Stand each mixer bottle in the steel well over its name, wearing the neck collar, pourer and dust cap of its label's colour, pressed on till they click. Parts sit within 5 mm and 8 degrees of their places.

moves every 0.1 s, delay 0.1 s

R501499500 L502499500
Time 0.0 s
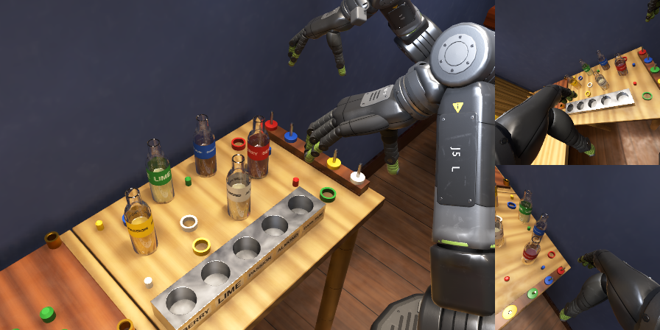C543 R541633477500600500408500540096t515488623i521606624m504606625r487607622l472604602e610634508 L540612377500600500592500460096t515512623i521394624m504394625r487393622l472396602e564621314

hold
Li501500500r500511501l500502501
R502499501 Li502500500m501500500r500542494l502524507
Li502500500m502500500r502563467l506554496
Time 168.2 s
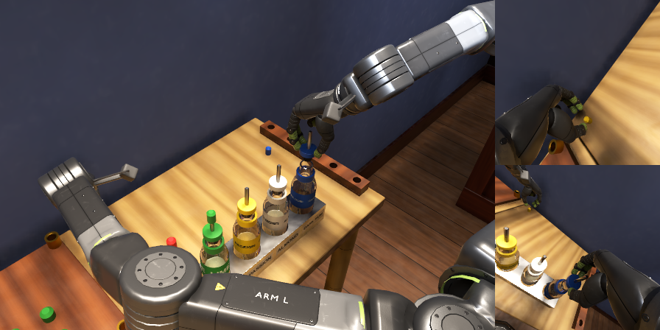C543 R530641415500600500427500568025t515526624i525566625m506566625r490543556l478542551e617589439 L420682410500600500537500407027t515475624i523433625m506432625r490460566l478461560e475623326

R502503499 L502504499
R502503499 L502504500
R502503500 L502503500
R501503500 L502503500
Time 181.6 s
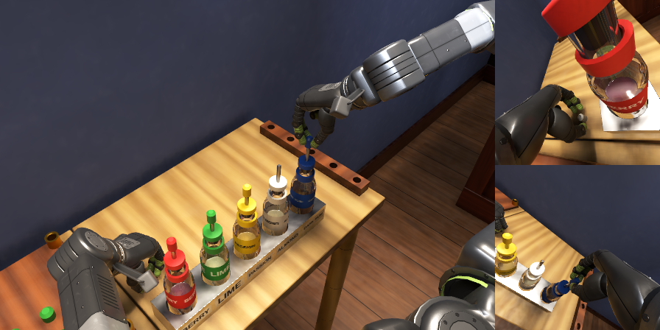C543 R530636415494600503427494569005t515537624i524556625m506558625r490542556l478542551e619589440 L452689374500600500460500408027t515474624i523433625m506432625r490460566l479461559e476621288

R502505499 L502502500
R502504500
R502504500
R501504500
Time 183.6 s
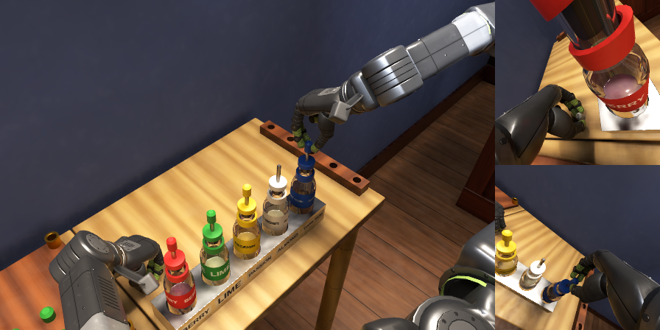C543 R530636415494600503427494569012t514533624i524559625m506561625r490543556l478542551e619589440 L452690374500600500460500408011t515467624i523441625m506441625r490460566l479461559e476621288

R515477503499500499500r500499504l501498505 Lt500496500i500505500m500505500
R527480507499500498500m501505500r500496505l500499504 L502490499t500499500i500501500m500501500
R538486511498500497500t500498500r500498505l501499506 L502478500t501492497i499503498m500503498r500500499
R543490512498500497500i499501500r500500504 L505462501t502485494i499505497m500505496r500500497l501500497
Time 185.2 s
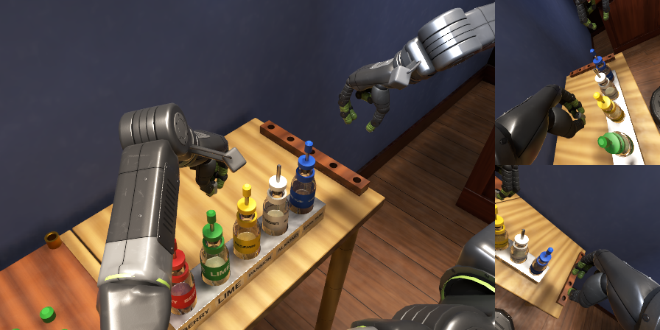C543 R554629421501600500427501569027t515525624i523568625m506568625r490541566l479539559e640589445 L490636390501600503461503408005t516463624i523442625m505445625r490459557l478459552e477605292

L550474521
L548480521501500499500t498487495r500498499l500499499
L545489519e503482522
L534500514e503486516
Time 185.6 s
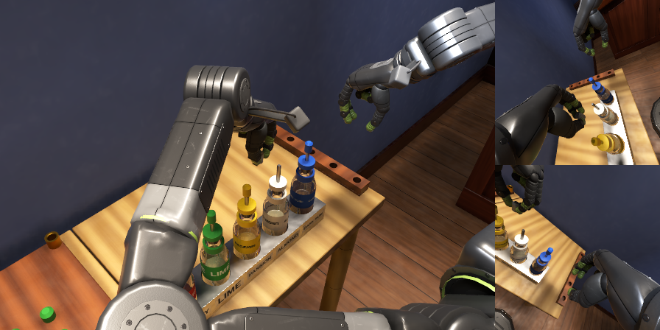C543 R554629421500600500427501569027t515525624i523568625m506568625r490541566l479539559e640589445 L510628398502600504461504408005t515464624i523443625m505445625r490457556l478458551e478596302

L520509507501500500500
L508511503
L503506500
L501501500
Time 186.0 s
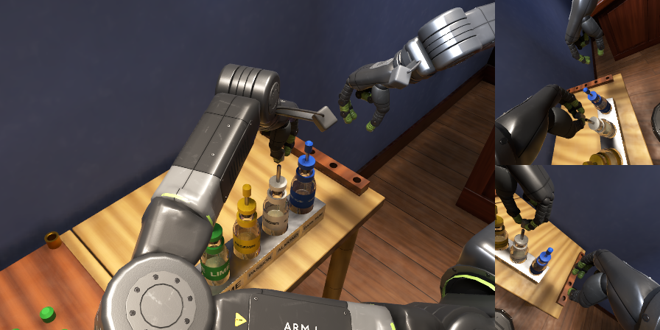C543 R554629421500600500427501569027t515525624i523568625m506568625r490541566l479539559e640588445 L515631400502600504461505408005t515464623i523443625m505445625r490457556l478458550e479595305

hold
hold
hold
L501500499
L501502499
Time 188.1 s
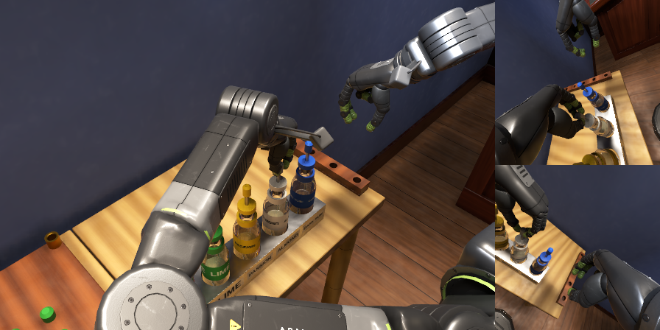C543 R554629421500600500427500569027t515525624i523568625m506568625r490541566l479539559e640588445 L515639400502600505461505408005t515464623i523444625m505445625r490457556l478458550e477599304

hold
hold
hold
hold
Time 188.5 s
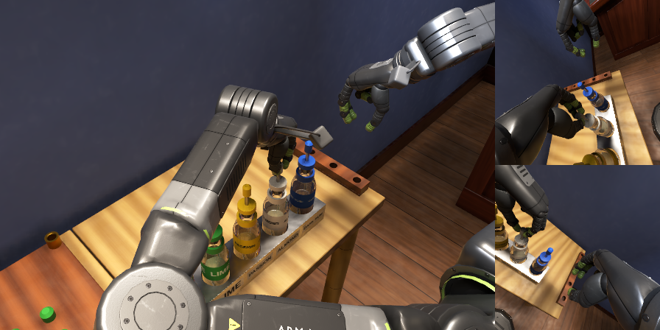C543 R554629421500600500427501569027t515525624i523568625m506568625r490541566l479539559e640588445 L515639400502600504461505408005t515464623i523443625m505445625r490457556l478458550e477599304

hold
L502498500t499491497i499505498m500504498
Lt500498500i500501500m500501500
Lt500501500i500499500m500499500
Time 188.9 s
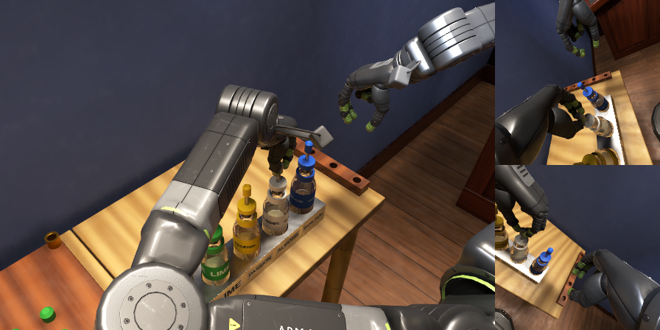C543 R554629421500600500427501569027t515525624i523568625m506568625r490541566l479539559e640588445 L515639400502600504461505408006t515465624i523443625m505444625r490457556l478458550e477599304

L501496499t500501500i500499500m500499500
L501487499t500501500i500498500m500498500
L502474500t500502500i500498500m500497500
L505460503499500501500t500507500i500492500m500491500r500501502l500501501
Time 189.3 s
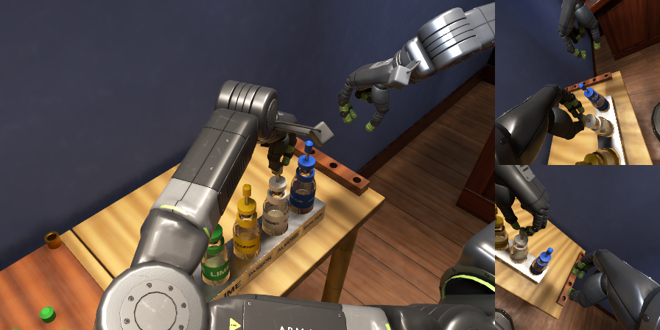C543 R554629421501600500427501569027t515525624i523568625m506568625r490541566l479539559e640588445 L515634400502600504461505408011t515467624i524441625m505442625r490457556l478458550e478597304

L507452506497500501500i500492500m500491500r500503503l501502505e509475515
L509454508497500501500m501493500r500502506l500502504e511473519
L509463508497500501500r500501504l501502506e510478516
L507479505i500499500
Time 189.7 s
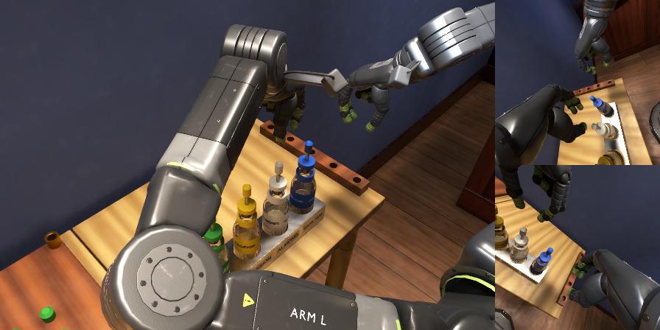C543 R554629421500600500427501569027t515525624i523568625m506568625r490541566l479539559e640588445 L518616403501600501461501408026t515473624i524433625m506433625r490460561l478460555e482588310

L504491503r500500502l501500504
L502498501l500500502
Lr500500502
Lr500500502l500500501
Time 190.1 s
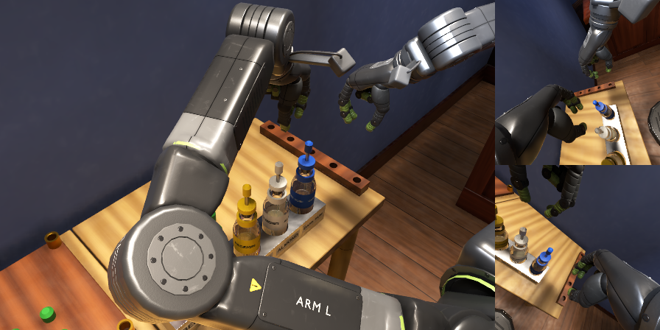C543 R554629421500600500427501569027t515525624i523568625m506568625r490541566l479539559e640589445 L518614404501600500461500408026t515474624i524432625m506432625r490460563l479461559e482586312

hold
Lr500500502
hold
hold
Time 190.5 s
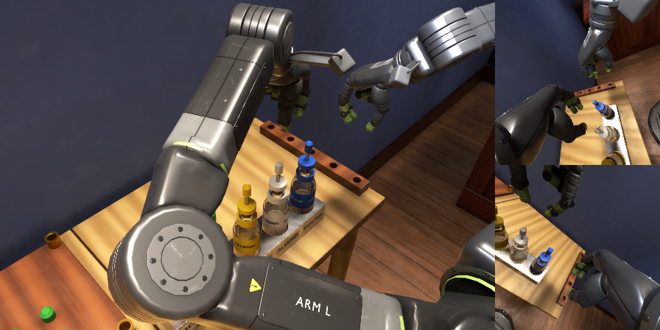C543 R554629421500600500427501569027t515525624i523568625m506568625r490541566l479539559e640589445 L519614404501600500461500408026t515474624i524432625m506432625r491460566l479461560e482586312

hold
hold
hold
hold
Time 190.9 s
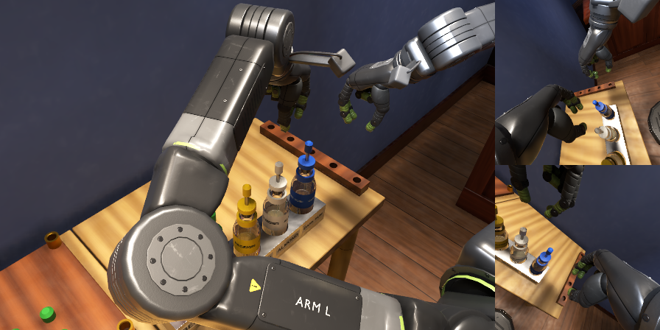C543 R554629421500600500427501569027t515525624i523568625m506568625r490541566l479539559e640589445 L518614404501600500461500408026t515474624i524432625m506432625r491460566l479461560e482586312

done
